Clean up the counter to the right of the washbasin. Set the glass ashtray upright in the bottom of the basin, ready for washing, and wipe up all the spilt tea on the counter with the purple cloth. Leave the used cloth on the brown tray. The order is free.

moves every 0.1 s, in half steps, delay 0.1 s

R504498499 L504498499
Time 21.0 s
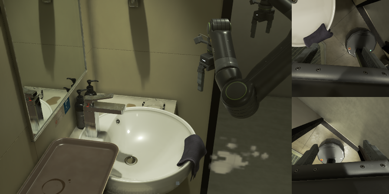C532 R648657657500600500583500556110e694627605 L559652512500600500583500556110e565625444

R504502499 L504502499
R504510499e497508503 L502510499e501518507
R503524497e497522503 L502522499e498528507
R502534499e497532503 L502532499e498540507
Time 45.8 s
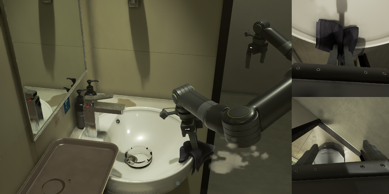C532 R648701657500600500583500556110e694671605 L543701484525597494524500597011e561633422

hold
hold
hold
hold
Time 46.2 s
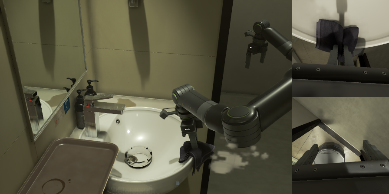C532 R648701657500600500583500556110e693671605 L543701484525597494525500597011e561633422

L498494504500498503500
L489484512501498507500
L477468525503500513500
L467452539504500520500
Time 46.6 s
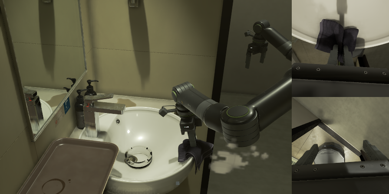C532 R648701657500600500583500556110e693671605 L540698487520598495524500597011e560632424

L456446553506502526500
L448448565508502530500
L444458574509504529500
L442468581510508531500
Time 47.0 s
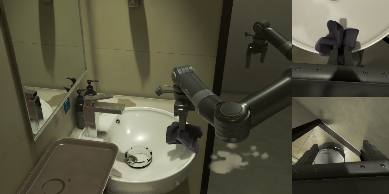C532 R648701657500600500583500556110e694671605 L529687501499600501527499596011e556638433

L442476586510510531500
L442480589510510531500
L443482591509512532500
L443480591509512532500
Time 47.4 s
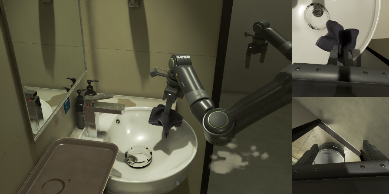C532 R648701657500600500583500556110e694671605 L515683521477597509534499594011e553655452

L443482591510512531500
L442486589512512529500
L440490590512512527500
L440494590511514525500
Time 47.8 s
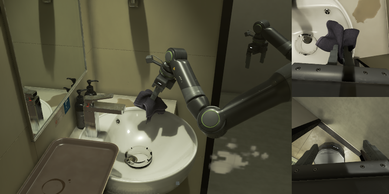C532 R648701657500600500583500556110e694671605 L502680542459589520542499591011e554664472

L442498592511514525500
L442500589511514522500
L442502589513514521500
L442502589513514521500
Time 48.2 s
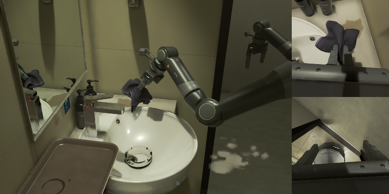C532 R648701657500600500583500556110e694671605 L487680565447579533551499586011e556665490

L445504586510514521500
L448506584510514521500
L453510577510512518500
L456512569510510515500
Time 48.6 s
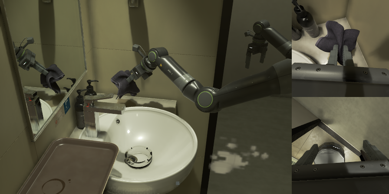C532 R648701657500600500583500556110e694671605 L475682583441569542559500581011e558660506

L463512558509508513500
L471512546508508512500
L481510530506506508500
L492506515
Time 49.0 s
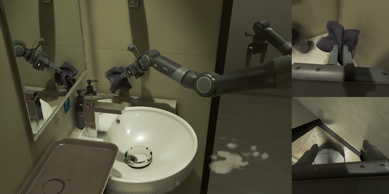C532 R648701657500600500583500556110e694671605 L469684593439563548562500579011e558651518

L498502504
L503498497
L505498493501502502500
L505498493
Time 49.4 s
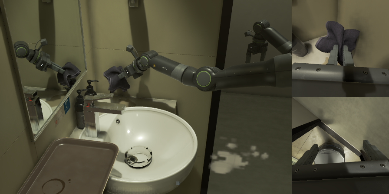C532 R648701657500600500583500556110e694671605 L468685594439562549562500578011e558649519

hold
hold
L507496496498502501500
hold
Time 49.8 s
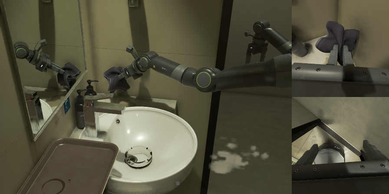C532 R648701657500600500583500556110e694671605 L468685594439562549562500578011e558650519

L506496498
hold
hold
hold
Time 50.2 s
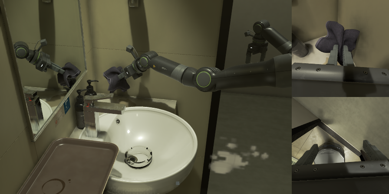C532 R648701657500600500583500556110e694671605 L468685594439562549562500578011e558649519

hold
R503508497e495502504 L507504496e501500507
R503520497e495516504 L507518496e501514507
R502534499e495530504 L506532498e501526510
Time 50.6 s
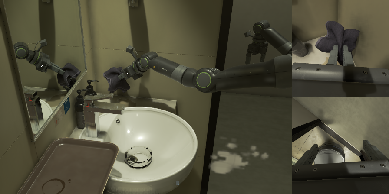C532 R648703657500600500583500556110e694674605 L468688594439562549562500578011e558652519

R503544500e497538503 L506542498e501532510
R503550500e497540500 L506548498e502532512
R503548497e497538500 L506544498e502530512
R503542497e496536501 L509536498e501532510
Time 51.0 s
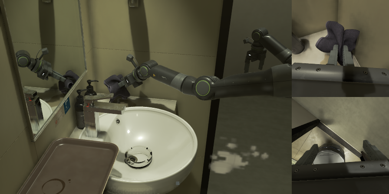C532 R648714657500600500583500556110e694683604 L468699594439562549562500578011e559661520

R502536499e495534504 L507534496e501532507
R503538500e495534504 L507538496e501532510
R503538500e497534503 L506536498e501530510
R503538497e497536503 L506534498e501530510
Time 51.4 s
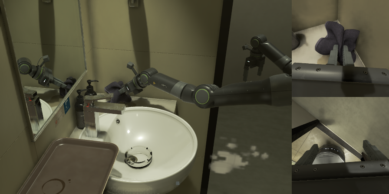C532 R648723657500600500583500556110e694692605 L468707594439562549562500578011e559670520

R503538497e497536503 L506534498e499530508
R502538499e495534504 L506536498e501532507
R502532499e495534504 L506532498e500534506
R503520500e495526507 L506520498e500526506
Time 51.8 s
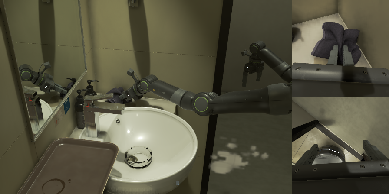C532 R648732657500600500583500556110e694701605 L468716594438561549562500578011e558679519

R503508500
hold
R502500499
hold
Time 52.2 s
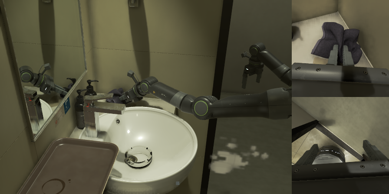C532 R648732657500600500583500556110e693703605 L468716594438561549562500578011e558681519

hold
L506508495
L502508493500500500500
L497508487500496500500
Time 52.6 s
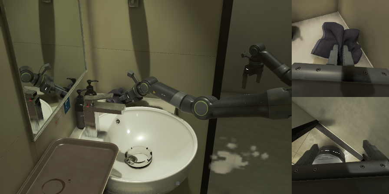C532 R648733657500600500583500556110e693703605 L468716594438561549562500578011e558681519

L487508479500490500500
L481508472501484502500
L480508464500476503500
R502498499 L485508460498472501500
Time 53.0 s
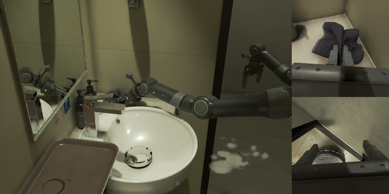C532 R648733657500600500583500556110e694703605 L464716590432559543553500585011e558681519

L493508461499466498500
L498508460499462498500
L504508462497460497500
L510508463496462495500
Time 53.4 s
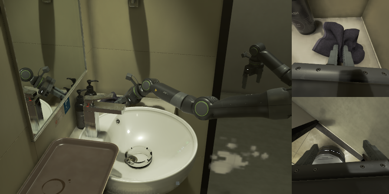C532 R648733657500600500583500556110e694703605 L462716583423560524530499596011e560682521

L518508466496466495500
L527508469498470494500
R500498497 L538508473497476490500
L544506478497482487500
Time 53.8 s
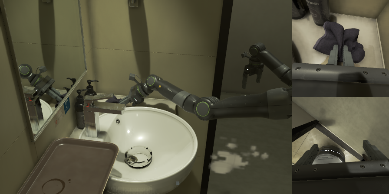C532 R648733657500600500583500556110e694703605 L468716577423564506508500600011e562685521

L550506481500484487500
L551506486500488487500
L547506494497496487500
L541504502497504487500
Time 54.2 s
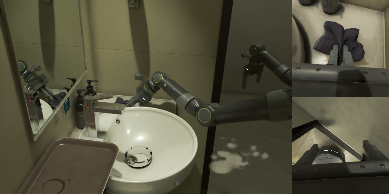C532 R648733657500600500583500556110e694703605 L477716576428570503504500600011e564691519

L534504513498514488500
L529504522498524488500
L523504530499532490500
L517504535499536493500
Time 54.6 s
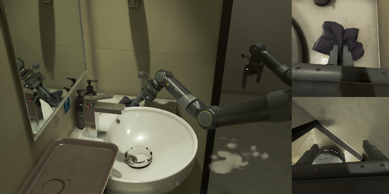C532 R648733657500600500583500556110e694703605 L482716581435574515524501597011e564692518

L510504536500538494500
L504506539500540497500
L498506538502540499500
L493506535503538500500
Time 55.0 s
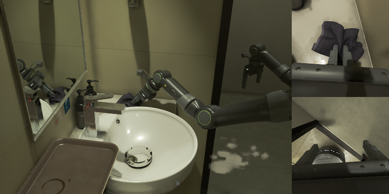C532 R648733657500600500583500556110e694703605 L482716589441575531547500588011e562690517

L485508531504536505500
L478508529506532508500
L471508525509524511500
L465508517512518514500
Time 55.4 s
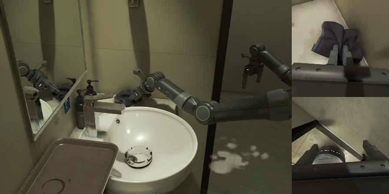C532 R648733657500600500583500556110e693703605 L477717596446570547565499576011e560685519

L461506507512510514500
L461506494509502511500
L465506480505494509500
L468506469504488507500
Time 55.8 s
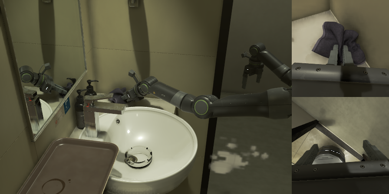C532 R648733657500600500583500556110e693703605 L469716596441561553567499574011e558680520

L471506459501480504500
L473506452500474500500
R502500499 L480506452499470498500
L488508455497468500500
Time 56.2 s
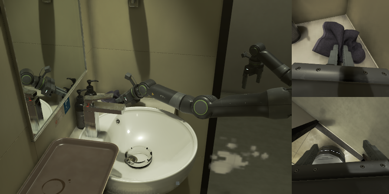C532 R648733657500600500583500556110e693703605 L462716588432559543553499585011e557680518

L495508460497464500500
L502506462497460497500
L507506465497458497500
L511508467497460497500
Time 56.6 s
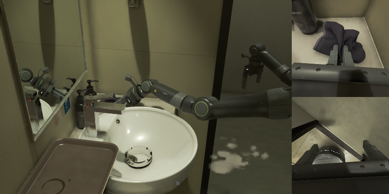C532 R648733657500600500583500556110e694703605 L461716582423559523528499596011e559682521

L517508467496462495500
L525506468498466494500
L535506473498472491500
L542506478499478490500
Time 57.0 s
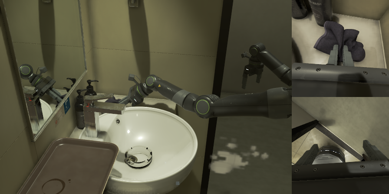C532 R648733657500600500583500556110e694703605 L465716577422562505505500600011e562683523

L548506480498484488500
R502498499 L551506483500488487500
L552506487500490487500
L552504493500494487500
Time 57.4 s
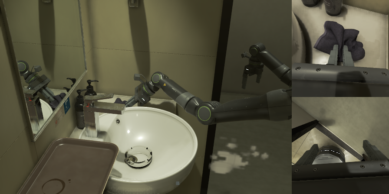C532 R648733657500600500583500556110e694703605 L475716574426568498497500600011e564690520

L551504501500500487500
L548504507498508488500
L547502512498514491500
L547502515499518493500
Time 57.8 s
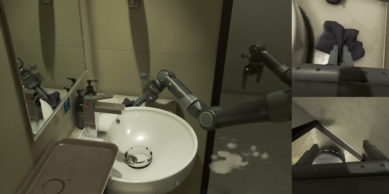C532 R648733657500600500583500556110e694703605 L485716576431572502503501600011e566695518

L543500516501518492500
L537502516499516493500
L526502512499510496500
L518502506500506497500
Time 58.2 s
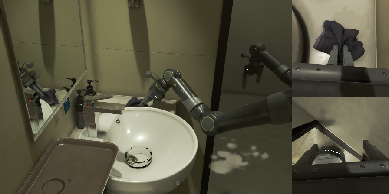C532 R648733657500600500583500556110e693703605 L492716579435575509515501599011e568698517

L510502502500504497500
hold
hold
L503500497
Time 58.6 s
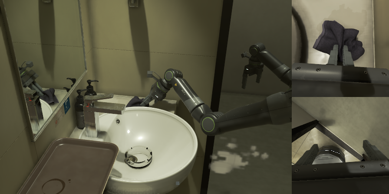C532 R648733657500600500583500556110e693703605 L493716580435576510516500599011e568699517

R502490499e497488503 L503492497e500486506
R502476499e497474503 L503480497e500472506
R503462497e497460503 L502464499e501458507
R503452497e497452503 L503450497e498452507
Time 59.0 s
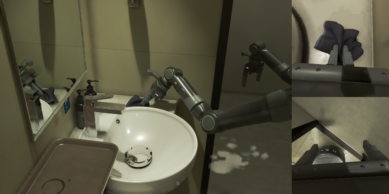C532 R648728657500600500583500556110e693698605 L493712580436576510516500599011e568694517

R504444499e497448505 L503440497e497448508
R503450500e495450504 L502448499e498450507
R502456499e497452503 L502454499500498500500e499452508
R502460499e496456501 L502458499e501454507
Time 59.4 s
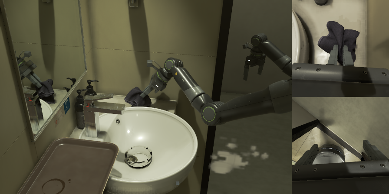C532 R648716657500600500583500556110e693688605 L493700580436576510515500599011e567684517

R502460499e497456503 L502458499e500456506
R503462497e496458501 L503460497e501458504
R503460497e496456501 L503460497e501458504
R503460497e497454503 L503458497e501456504
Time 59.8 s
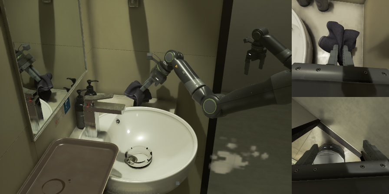C532 R648708657500600500583500556110e694680605 L493692580436576510515500599011e567675517

R502458499e497454503 L503458497e500454506
R502464499e496456501 L502464499e502458506
R502476499e497464500 L502476499e504466505
hold
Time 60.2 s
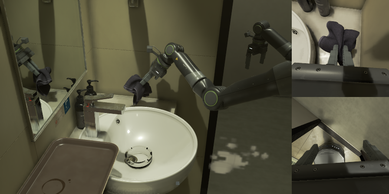C532 R648701657500600500583500556110e694672605 L493685580436576510515500599011e568667517

L504496499
hold
hold
hold
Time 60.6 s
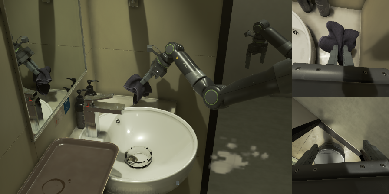C532 R648701657500600500583500556110e694671605 L493685580436576510515500599011e568667517

hold
hold
hold
hold
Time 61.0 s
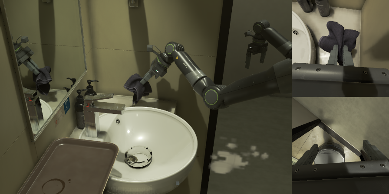C532 R648701657500600500583500556110e694671605 L493685580436576510515500599011e568667517

hold
hold
L505490488500498500500
L509480474500494497500
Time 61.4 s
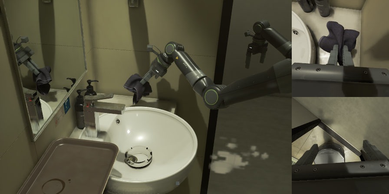C532 R648701657500600500583500556110e694671605 L494684578436576509514500599011e568667516

L514470454499488493500
L518462435499482490500
L522462415501476489500
L526468404501472486500
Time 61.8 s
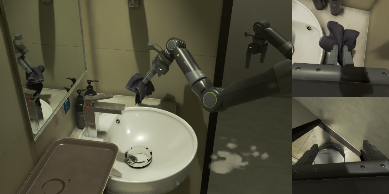C532 R648701657500600500583500556110e694671605 L497678566440580502503499600011e564667509

L526478404501472486500
L523488412500472487500
L516494436499478490500
L512494461500486494500
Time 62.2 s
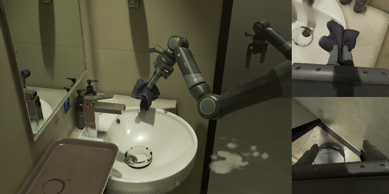C532 R648701657500600500583500556110e694671605 L501674547448585492484499599011e559667497

L507496481500492497500
hold
hold
hold
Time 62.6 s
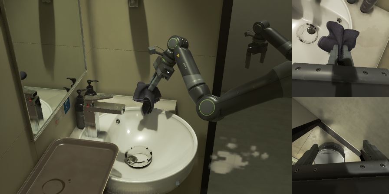C532 R648701657500600500583500556110e694671605 L501674545449586491482500598011e558666496

hold
hold
hold
hold
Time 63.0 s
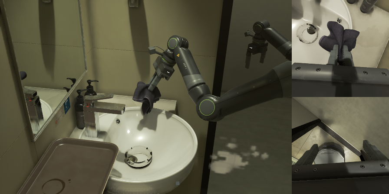C532 R648701657500600500583500556110e694671605 L501674545449586491482500598011e558666496

L504498499500496500500
hold
hold
hold
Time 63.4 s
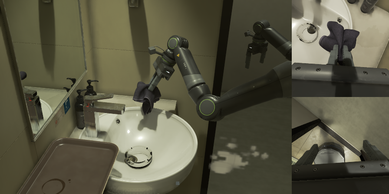C532 R648701657500600500583500556110e694671605 L501674546450586491481500598011e558666496

hold
hold
hold
hold
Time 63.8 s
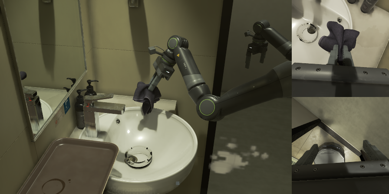C532 R648701657500600500583500556110e694671605 L501674546450586491481500598011e558666496

hold
hold
hold
hold
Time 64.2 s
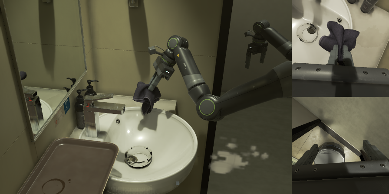C532 R648701657500600500583500556110e694671605 L501674546450586491481500598011e558666496

hold
hold
hold
hold
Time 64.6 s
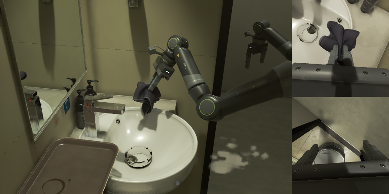C532 R648701657500600500583500556110e694671605 L501674546450586491481500598011e558666496

hold
hold
hold
hold
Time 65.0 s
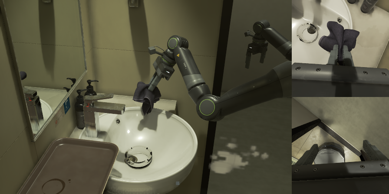C532 R648701657500600500583500556110e694671605 L501674545450586491481500598011e558666496

hold
L502496487
L502496472
L501498449500496500500
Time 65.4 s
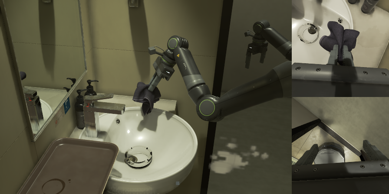C532 R648701657500600500583500556110e694671605 L501674543449586491481500598011e558666493

L499498428
L499498409500494500500
L498498399500494500500
L499498393500494500500
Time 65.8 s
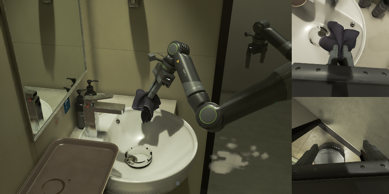C532 R648701657500600500583500556110e694671605 L500675524450586489478500598011e554663471

L497496392500492500500
L494492392500488500500
L491486394500484503500
L489482394498480504500
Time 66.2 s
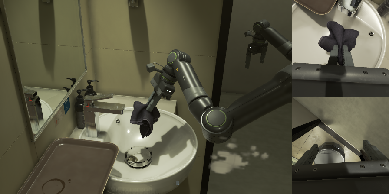C532 R648701657500600500583500556110e694671605 L498673498450585484469500595011e553646443

L484478395498478504500
L475478400498478504500
L465478409497480505500
L449480425498486507500
